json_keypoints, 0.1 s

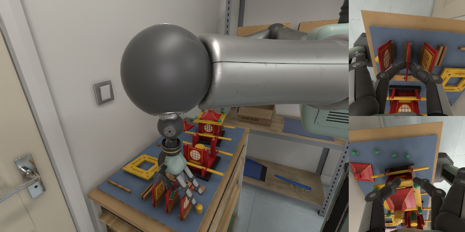R 472 -344 192, 1 0 -100, -100 0 -1, 26, tips 0 -23 145, 23 102 129, 0 21 147, -23 103 129. L 449 279 98, 3 0 -100, 100 0 3, 0, tips 0 10 144, 23 -91 138, 0 -5 146, -23 -93 137. Base. Camera 188 670 556, 48 -79 -39, -86 -51 -5
{"right": {"points": [470.8, -344.4, 312.4, 494.5, -344.3, 192.5, 448.5, -344.2, 192.3], "thumb": [0.0, -22.6, 145.1], "index": [23.0, 102.3, 129.4], "middle": [0.0, 21.1, 146.6], "ring": [-23.0, 102.6, 129.0]}, "left": {"points": [445.2, 279.4, 218.2, 459.0, 279.5, 98.6, 439.0, 279.5, 98.0], "thumb": [0.0, 10.0, 144.1], "index": [23.0, -91.2, 138.4], "middle": [0.0, -5.4, 146.1], "ring": [-23.0, -93.3, 137.0]}, "base": [0.0, 0.0, 0.000]}

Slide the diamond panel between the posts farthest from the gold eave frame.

{"right": {"points": [471.0, -344.4, 312.4, 494.5, -344.2, 192.5, 448.8, -344.2, 192.2], "thumb": [0.0, -22.5, 145.2], "index": [23.0, 102.4, 129.7], "middle": [0.0, 20.9, 146.6], "ring": [-23.0, 102.6, 129.1]}, "left": {"points": [445.1, 278.9, 231.1, 459.0, 279.0, 111.5, 439.0, 279.0, 110.9], "thumb": [0.0, -8.7, 134.0], "index": [23.0, -87.6, 140.9], "middle": [0.0, 23.5, 127.8], "ring": [-23.0, -88.9, 139.8]}, "base": [0.1, 0.0, 0.000]}
